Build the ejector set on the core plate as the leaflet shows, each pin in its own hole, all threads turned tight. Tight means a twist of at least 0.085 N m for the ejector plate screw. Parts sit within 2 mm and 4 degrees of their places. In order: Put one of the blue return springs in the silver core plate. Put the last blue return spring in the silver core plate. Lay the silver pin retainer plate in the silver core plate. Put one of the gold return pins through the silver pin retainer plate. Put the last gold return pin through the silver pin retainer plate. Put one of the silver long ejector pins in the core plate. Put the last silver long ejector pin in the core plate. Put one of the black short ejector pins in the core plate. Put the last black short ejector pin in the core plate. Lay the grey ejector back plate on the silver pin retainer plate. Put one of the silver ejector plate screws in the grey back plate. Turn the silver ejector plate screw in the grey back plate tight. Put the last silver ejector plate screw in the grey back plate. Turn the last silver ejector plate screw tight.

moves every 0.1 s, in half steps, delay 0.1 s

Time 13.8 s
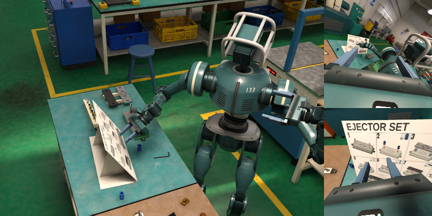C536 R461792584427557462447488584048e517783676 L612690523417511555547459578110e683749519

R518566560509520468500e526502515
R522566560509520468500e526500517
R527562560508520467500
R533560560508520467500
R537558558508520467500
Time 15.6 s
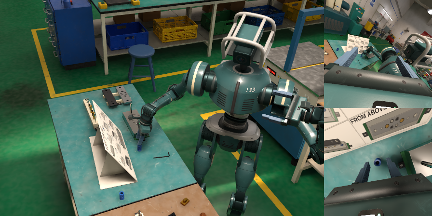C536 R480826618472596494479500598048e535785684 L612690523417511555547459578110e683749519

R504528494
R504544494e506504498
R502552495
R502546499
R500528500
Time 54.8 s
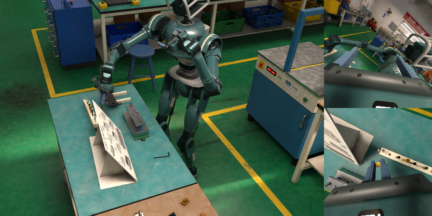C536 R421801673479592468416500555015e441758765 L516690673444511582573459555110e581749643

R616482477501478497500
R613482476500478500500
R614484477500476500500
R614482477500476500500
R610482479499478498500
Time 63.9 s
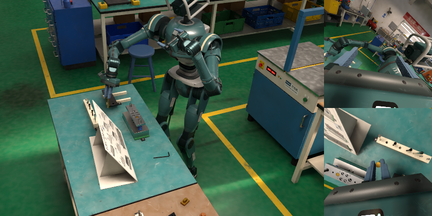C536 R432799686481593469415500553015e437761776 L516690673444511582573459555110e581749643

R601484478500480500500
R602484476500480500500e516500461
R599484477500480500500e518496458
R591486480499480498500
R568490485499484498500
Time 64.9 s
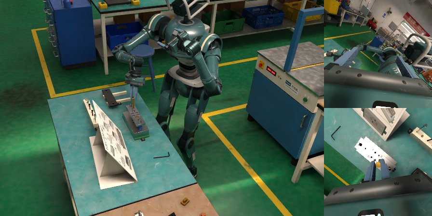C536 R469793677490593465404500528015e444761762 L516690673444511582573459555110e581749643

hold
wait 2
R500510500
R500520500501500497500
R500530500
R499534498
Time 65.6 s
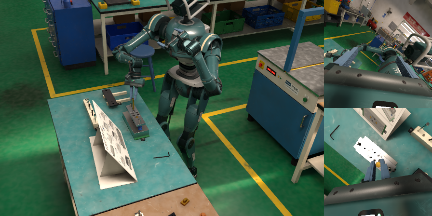C536 R469795677491593465404501528015e445762762 L516690673444511582573459555110e581749643

R500544500
R500552500
R500558500
R499558498
R500550500
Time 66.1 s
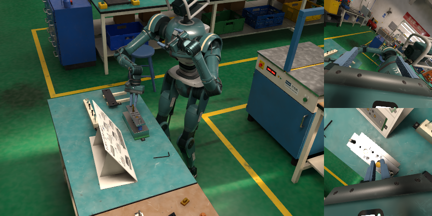C536 R469809677491593465404501528015e447768765 L516690673444511582573459555110e581749643

R500540500
R500528500
R500516500
R500508500
hold
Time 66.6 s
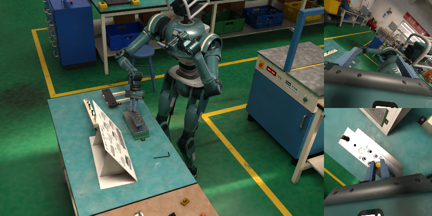C536 R469817677491593465404501528015e448771766 L516690673444511582573459555110e581749643

hold
R500500500500500500510
hold
hold
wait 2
R497490499
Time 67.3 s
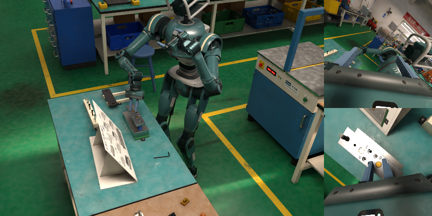C536 R469817677491593465404501528025e449772766 L516690673444511582573459555110e581749643

R490478497500502500500
R467470494500506500500e485478500
R442472491498510501497
R415482487498514501500
R398496483498516501500
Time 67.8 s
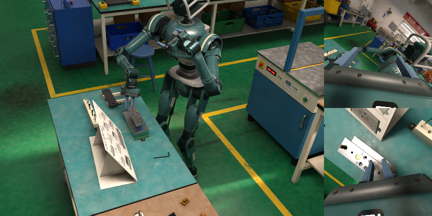C536 R460811676489593465406501533022e446768766 L516690673444511582573459555110e581749643

R388502481501518502500
R388504481501518502500
R389502482499518503500
R389504482497520503500
R391502482496518502500
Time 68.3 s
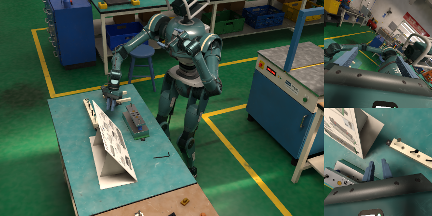C536 R431812671482593467412500548022e444764764 L516690673444511582573459555110e581749643

R400502482498516501500
R422502489499514503500
R449500493499510503500
R476498495
R492500497
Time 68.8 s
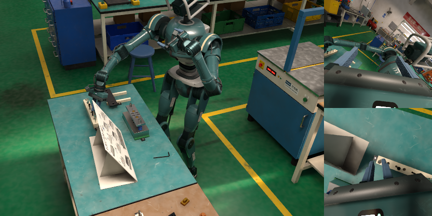C536 R411812668478592469419500558022e446759757 L516690673444511582573459555110e581749643

hold
hold
hold
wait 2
R500508500
R500518500
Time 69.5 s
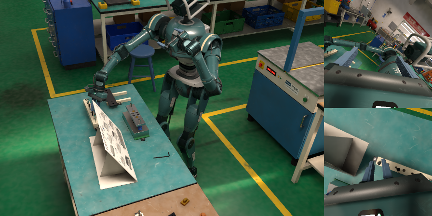C536 R411812668477592468419500558022e446758757 L516690673444511582573459555110e581749643

R500528500
R499530498
R499524498
R502514499
hold
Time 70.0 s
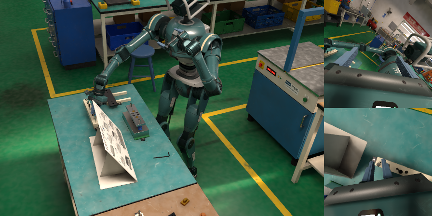C536 R411819668478592469419500558022e448760755 L516690673444511582573459555110e581749643

hold
hold
R498500501500500500478
hold
hold
hold
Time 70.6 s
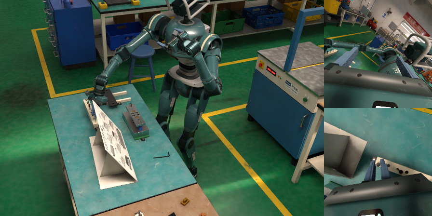C536 R411819668477592469419500558012e448761756 L516690673444511582573459555110e581749643

hold
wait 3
R500490500
R500478500
R500458500e484480504
R502444499
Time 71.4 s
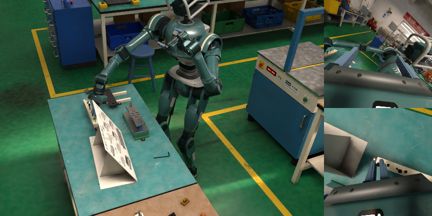C536 R411816668477592469419500558011e448760756 L516690673444511582573459555110e581749643

R513432499500498500500
R528434499502496499500
R554448500502490499500
R579464498500486500500
R594476498500482500500
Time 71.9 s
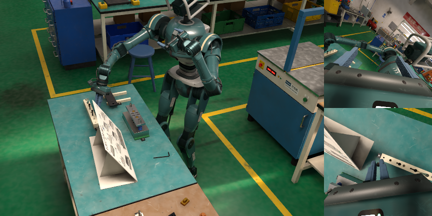C536 R419801668479592468416500554011e444755758 L516690673444511582573459555110e581749643

R602480497501482497500
R604484496501482497500e503504497
R606484496500480500500
R604482496500480500500
R604482496501482497500
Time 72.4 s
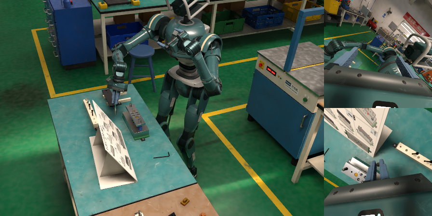C536 R446795667485592464408500539011e444757759 L516690673444511582573459555110e581749643

R600482496501482497500
R594484496500482500500
R571488499500488500500
R545492499500492500500
R520498501
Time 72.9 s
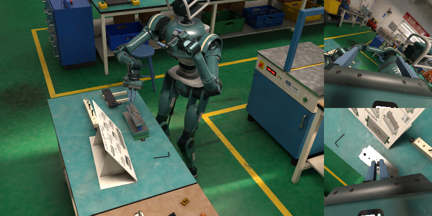C536 R468791666490592463404500527011e448759754 L516690673444511582573459555110e581749643

R508500499
hold
hold
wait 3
R498506501499500498500
R499516503
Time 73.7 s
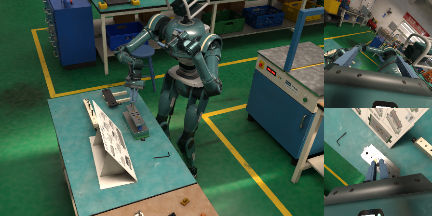C536 R470791666491592463403500525011e449759753 L516690673444511582573459555110e581749643

R501524502497500499500
R503530501
R500538500
R498546501
R500552500
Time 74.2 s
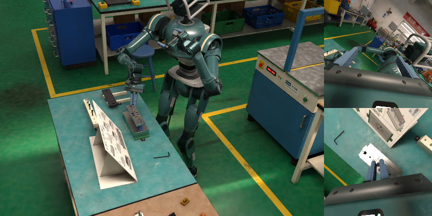C536 R470799666491592462403502525011e449762756 L516690673444511582573459555110e581749643

R500554500
R502550499e505514507
R502542499
R500536500
R500532500
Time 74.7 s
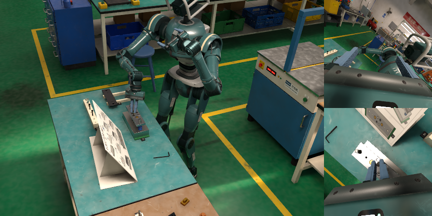C536 R470812666491592462403501526011e451767757 L516690673444511582573459555110e581749643

R500522500
R500514500
R500506500
R500502500
hold
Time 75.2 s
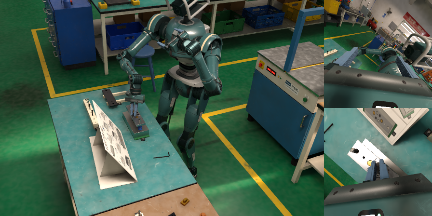C536 R470816666491592462403501525011e452769758 L516690673444511582573459555110e581749643

hold
R500500500500500500510
hold
hold
hold
R498494501
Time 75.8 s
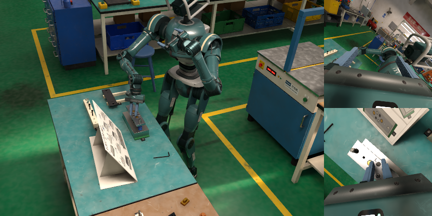C536 R470816666491592462403501525021e452769758 L516690673444511582573459555110e581749643

R496484502
R486474508500504500500
R466470518500508500500
R444476532502514499500
R424488542502518499500
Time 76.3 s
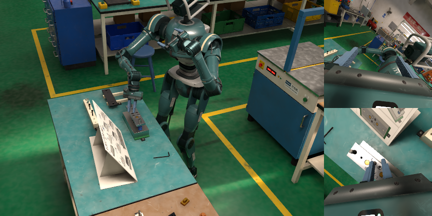C536 R465811669490592462404501529021e450768760 L516690673444511582573459555110e581749643

R412500549502520499500
R406504551500522500500
R405504554500522500500e469490556
R407504553502522499500
R407502553502524499500
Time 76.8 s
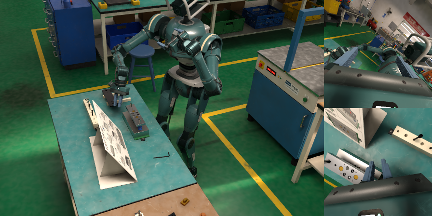C536 R442811682483592465412501547021e442766773 L516690673444511582573459555110e581749643

R407504553503524501500
R404504552503522501500
R404504552502522499500
R407504553500522500500
R407504553500522500500e488486533
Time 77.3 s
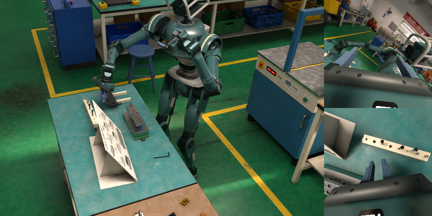C536 R417812696477593471423501564021e437764785 L516690673444511582573459555110e581749643

R409504552503522501500e488482529
R412500549503522501500
R428502540502518499500
R449500527500512500500
R470500517500508500500
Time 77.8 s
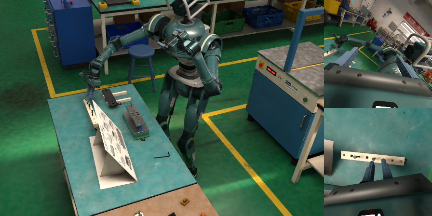C536 R396812708473593477436500577021e434761792 L516690673444511582573459555110e581749643

R488500507
hold
hold
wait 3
R500508500
R500516500
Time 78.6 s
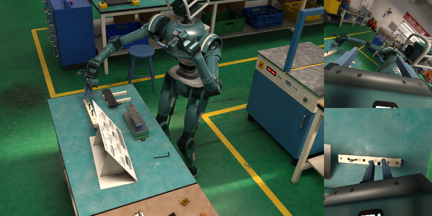C536 R393812710472593478438500578021e434760792 L516690673444511582573459555110e581749643

R501526502
R501530502
R500526500
R502514499
R502504499
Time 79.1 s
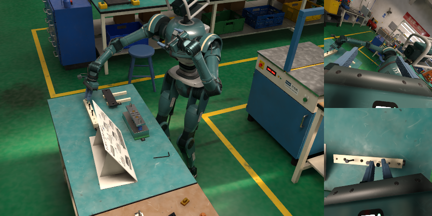C536 R393819710472593478438500578021e435762792 L516690673444511582573459555110e581749643

hold
R498500501500500500479
hold
hold
hold
hold
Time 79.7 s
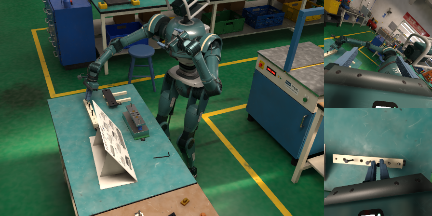C536 R393819710472593478438500578011e435763792 L516690673444511582573459555110e581749643

hold
R502490499
R502478499
R500454500
R502438499
R515430494500496500500
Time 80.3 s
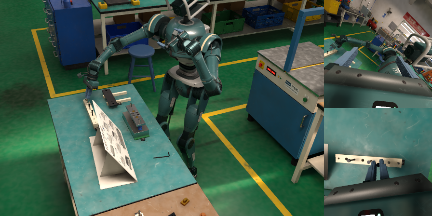C536 R393814710472593478438500578011e435761793 L516690673444511582573459555110e581749643

R531436487500492500500
R559452474500486500500
R582470462500480500500e499494487
R597482456500478500500e501498482
R601486457500476500500
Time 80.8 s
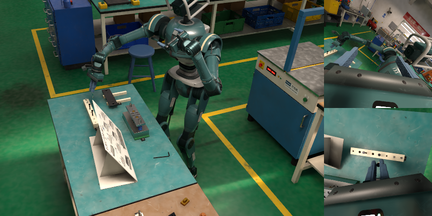C536 R405800705474593475431500572011e433757792 L516690673444511582573459555110e581749643

R603488456500476500500
R602488454500476500500
R602486454502476499500
R602486454501476497500
R603486456499476498500
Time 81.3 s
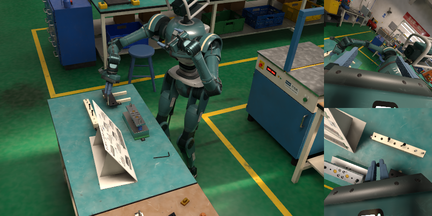C536 R431796693479593470417500555011e435759782 L516690673444511582573459555110e581749643

R601488457500476500500
R603488456500476500500e520496442
R600486455500476500500
R599486456499476498500
R592488460499478498500
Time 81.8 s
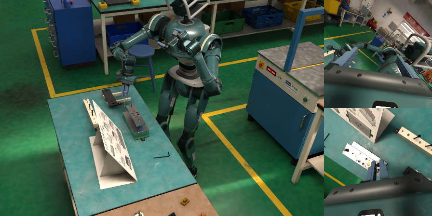C536 R456793682486593467408500538011e440759767 L516690673444511582573459555110e581749643

R570490469500484500500
R546494479500490500500
R522498491500494500500
hold
hold
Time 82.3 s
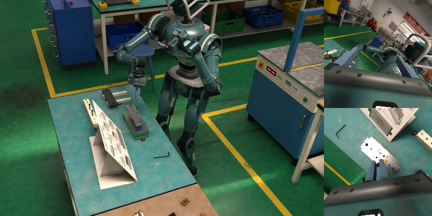C536 R474791674492593465403500524011e446759757 L516690673444511582573459555110e581749643

hold
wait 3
R500508500
R500518500
R499526498
R499530498
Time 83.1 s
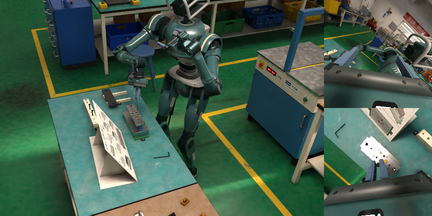C536 R474793674492593465403500523011e446760758 L516690673444511582573459555110e581749643

R499536498
R500544500
R500554500
R500558500
R500552500
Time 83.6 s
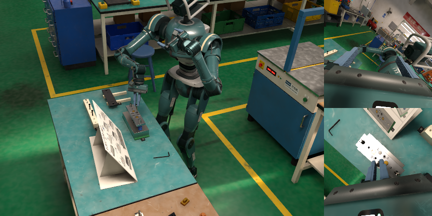C536 R474805673492593465403500523011e448765759 L516690673444511582573459555110e581749643

R500542500
R500536500
R500532500
R500524500
R500516500e498500501
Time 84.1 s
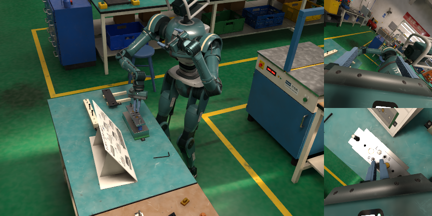C536 R474815673492593465403500523011e450770761 L516690673444511582573459555110e581749643

hold
hold
hold
R500500500500500500510
hold
hold
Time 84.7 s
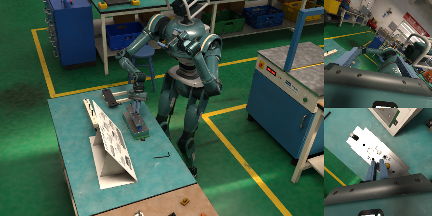C536 R474817673492593465403500523013e450770761 L516690673444511582573459555110e581749643

hold
R498494501
R496482500
R479472502500504500500
R457470507500510500500
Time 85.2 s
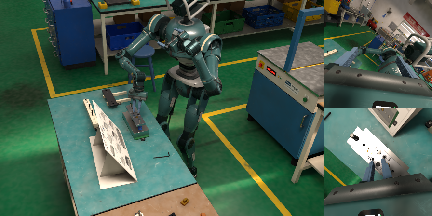C536 R474816674492593465403500523021e449769761 L516690673444511582573459555110e581749643

R429478512500514500500
R405490515500518500500
R390502517500522500500
R386504516498524501500
R386504518498522501500
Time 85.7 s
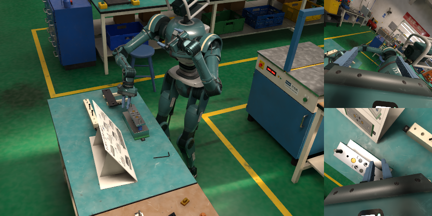C536 R454811677487593466407500537021e444766767 L516690673444511582573459555110e581749643

R388504517500522500500
R386504518500522500500e483482518
R388504517498522501500e486482512
R388504517499522503500e490484506
R393502518499522503500
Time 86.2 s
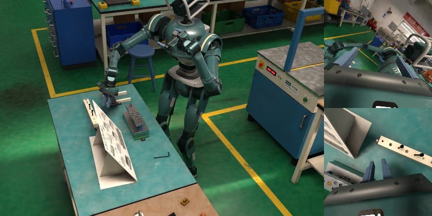C536 R427812681481593469415500553021e439762773 L516690673444511582573459555110e581749643

R408502514501520502500
R435502511500514500500
R465500504
R484500502
R498500501501502502500
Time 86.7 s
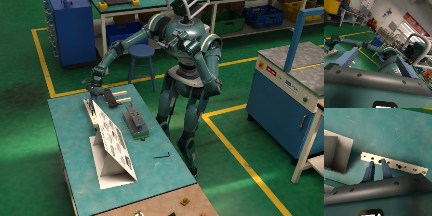C536 R404813685476593472425500566021e438760772 L516690673444511582573459555110e581749643

hold
hold
hold
hold
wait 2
R500514500
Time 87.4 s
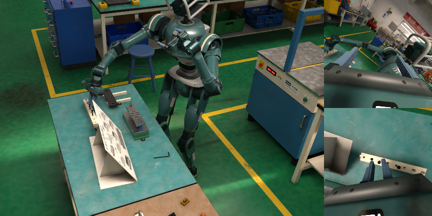C536 R404813685475593472425500566021e439760772 L516690673444511582573459555110e581749643

R499528498
R499544498
R499548498
R500540500
R498522501
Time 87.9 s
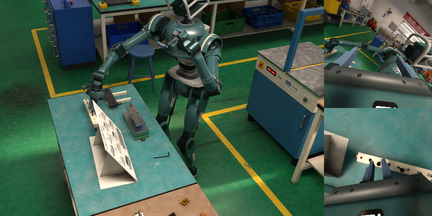C536 R404822685475593473425500566021e441763771 L516690673444511582573459555110e581749643

hold
hold
R500500500
R500500500500500500479
hold
hold
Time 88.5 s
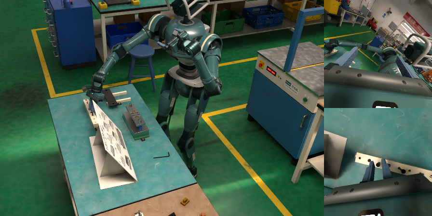C536 R404823685475593472425500566016e441764770 L516690673444511582573459555110e581749643

hold
hold
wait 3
R500490500
R500478500
R500454500
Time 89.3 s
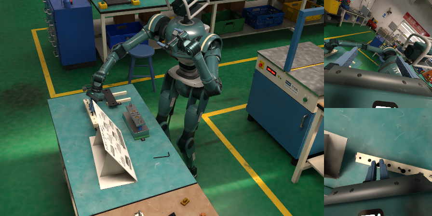C536 R404823685475593472425500566010e441764771 L516690673444511582573459555110e581749643

R503436501
R516428498500496500500e482472509
R536436494500492500500e486476508
R566452486500486500500e493488503
R589468481499482498500
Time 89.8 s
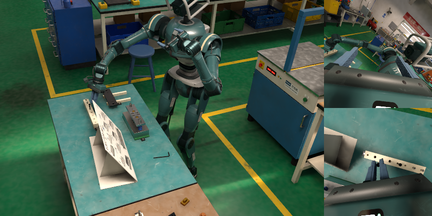C536 R409806684476593471423500564010e438758773 L516690673444511582573459555110e581749643

R605478477499480498500
R607482476502478499500
R609484477502478499500
R609482477500478500500
R609482477499478498500
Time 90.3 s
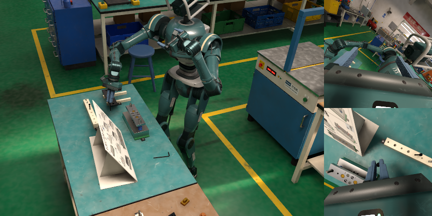C536 R436801678482593467412500548010e439759770 L516690673444511582573459555110e581749643

R609482477499478498500e516498465
R605484477502480499500
R598484480500480500500
R576488484500484500500
R548492491500490500500
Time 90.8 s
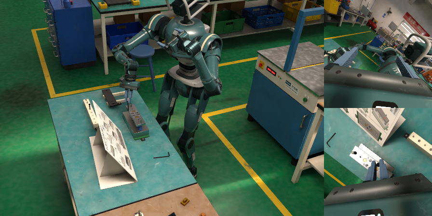C536 R461797672488593464405500532010e444760761 L516690673444511582573459555110e581749643

R524496495
R507498497
hold
hold
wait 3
R500508500
